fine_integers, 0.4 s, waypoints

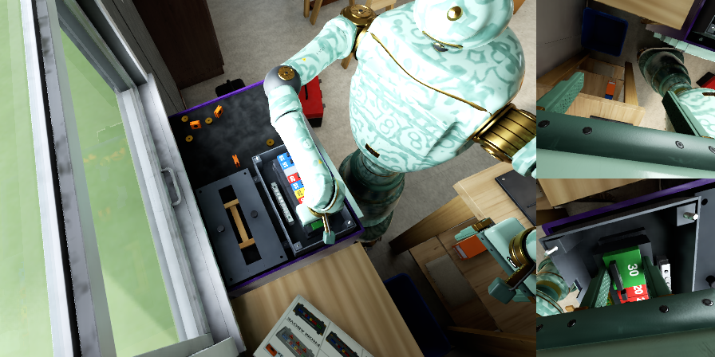R 472 65 91, 0 -1 -100, 96 -30 0, 44. L 348 368 303, -2 0 -100, -23 -97 0, 110. Base. Camera 676 194 907, -20 -35 -91, -77 63 -8
47224,6461,9061,25254,18627,-118,4352,34754,36786,30256,31187,-3714,-271,11000,0,0,0

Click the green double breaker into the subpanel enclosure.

47224,6461,8061,25254,18624,-143,3349,34756,36757,30325,31099,-3860,-279,11000,-2,-4,-2
